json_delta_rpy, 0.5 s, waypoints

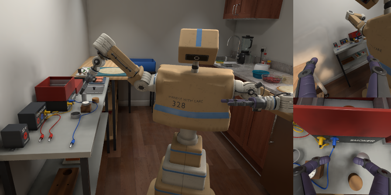R 6 -700 89, 17 -48 -86, -94 -34 0, 53, tips 0 -37 132, 0 33 132. L 257 151 215, 7 -99 -7, -96 -5 -27, 126, tips 0 75 146, 0 -74 147. Base. Camera 1151 4 525, -92 -22 -34, -24 97 3

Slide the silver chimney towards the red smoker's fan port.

{"right": {"position": {"x": -72.5, "y": 8.7, "z": 3.0}, "rotation": {"roll": -1.4, "pitch": -0.4, "yaw": 0.2}, "grip": 0.40, "thumb": {"thumb_x": 0.0, "thumb_y": 2.7, "thumb_z": -0.1}, "index": {"index_x": 0.0, "index_y": -0.3, "index_z": -0.1}}, "left": {"position": {"x": 0.3, "y": -0.3, "z": 0.1}}, "base": {"forward": 0.0, "left": -0.2, "turn_left": 0.0}}
